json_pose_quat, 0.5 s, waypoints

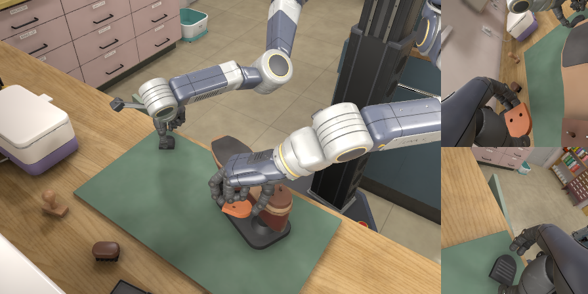R 548 -238 43, 1 0 -100, -69 -72 -1, 54, tips 15 12 124, 23 81 126, 6 82 125, -10 40 66, -21 39 60. L 653 134 184, 22 -3 -98, -43 89 -13, 46, tips 15 -15 124, 23 -75 126, 7 -77 125, -10 -41 59, -22 -41 54. Base. Camera 969 412 718, -51 -52 -69, -72 69 0
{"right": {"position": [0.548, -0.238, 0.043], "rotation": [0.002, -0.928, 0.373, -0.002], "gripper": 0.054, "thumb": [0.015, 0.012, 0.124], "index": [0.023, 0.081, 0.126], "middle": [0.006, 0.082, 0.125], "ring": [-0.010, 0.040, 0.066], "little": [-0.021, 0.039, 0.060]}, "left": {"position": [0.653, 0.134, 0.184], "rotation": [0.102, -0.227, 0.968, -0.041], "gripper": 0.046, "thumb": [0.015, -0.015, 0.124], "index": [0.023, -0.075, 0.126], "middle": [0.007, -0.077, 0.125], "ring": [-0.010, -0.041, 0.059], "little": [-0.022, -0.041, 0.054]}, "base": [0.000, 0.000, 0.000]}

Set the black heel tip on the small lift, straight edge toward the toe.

{"right": {"position": [0.548, -0.239, 0.043], "rotation": [0.003, -0.928, 0.374, -0.001], "little": [-0.020, 0.039, 0.059]}, "left": {"position": [0.618, 0.138, 0.210], "rotation": [0.021, 0.052, 0.998, -0.003], "gripper": 0.031, "thumb": [0.015, -0.022, 0.124], "index": [0.024, -0.071, 0.125], "middle": [0.007, -0.074, 0.124], "little": [-0.021, -0.041, 0.054]}}
